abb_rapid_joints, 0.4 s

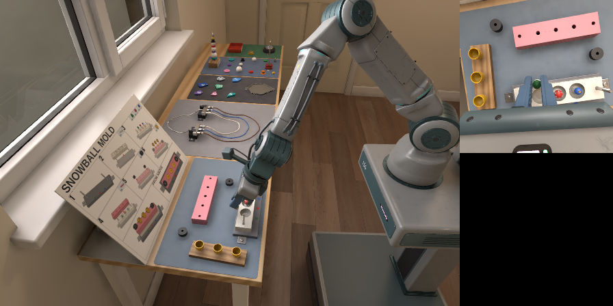R joints 17 42 48 113 -80 41 -87, 592 141 80, 41 -7 -91, -17 -98 0, 13. Torso joints 474. Base. Camera 556 713 740, 6 -76 -64, -100 -6 -3
MoveAbsJ [17.2,42.2,48.3,112.6,-80.2,41.2,-86.7], vmax, fine, tool0;
g_MoveTo 13.5;
Set_torso [474.2];
Set_base [0.0,0.0,0.0];

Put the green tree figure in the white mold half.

MoveAbsJ [16.8,40.5,47.8,117.9,-83.9,39.6,-80.8], vmax, fine, tool0;
g_MoveTo 11.4;
